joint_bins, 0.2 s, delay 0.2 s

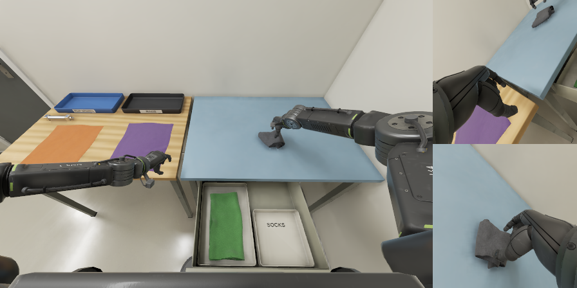R joints 88 38 -122 66 72 -29 49, 669 -286 283, 0 0 -100, 100 -1 0, 30, tips 12 10 104, 13 69 105, 5 36 62, -9 34 55, -18 32 50. L joints 85 66 -124 120 5 -30 83, 470 211 282, 18 -10 -98, -88 42 -20, 30, tips 12 -10 105, 13 -69 105, 6 -37 63, -8 -34 55, -18 -33 50. Torso joints 783. Base. Head 0 50. Camera 131 0 834, 64 0 -77, 0 -100 0

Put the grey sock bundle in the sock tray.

128 128 128 127 129 128 127 95 128 128 128 128 128 128 128 128 128 128 128 128 128 128 128 128 128 128 128 128 129 127 96 128 128 128 128 128 128 128 128 128 128 128 128 128 128 128 128 128 128 128 128 128
